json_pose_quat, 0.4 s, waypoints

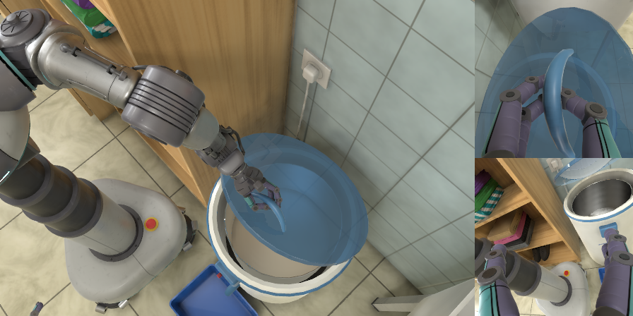R 305 -83 895, -23 91 -35, 91 8 -40, 83, tips 0 -50 96, 8 49 97, -8 49 97. L 380 327 824, 75 11 -65, 0 -99 -17, 0, tips 0 2 94, 8 -7 97, -8 5 92. Camera 521 172 1643, -30 20 -93, 67 74 -6
{"right": {"position": [0.305, -0.083, 0.895], "rotation": [0.515, -0.635, -0.523, -0.242], "gripper": 0.083, "thumb": [0.000, -0.050, 0.096], "index": [0.008, 0.049, 0.097], "middle": [-0.008, 0.049, 0.097]}, "left": {"position": [0.380, 0.327, 0.824], "rotation": [0.075, -0.908, 0.035, -0.412], "gripper": 0.000, "thumb": [0.000, 0.002, 0.094], "index": [0.008, -0.007, 0.097], "middle": [-0.008, 0.005, 0.092]}}

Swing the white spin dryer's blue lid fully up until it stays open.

{"right": {"position": [0.304, -0.083, 0.895]}, "left": {"position": [0.380, 0.329, 0.828], "rotation": [0.076, -0.907, 0.039, -0.412], "thumb": [0.000, 0.003, 0.094], "index": [0.008, -0.008, 0.097], "middle": [-0.008, 0.004, 0.092]}}
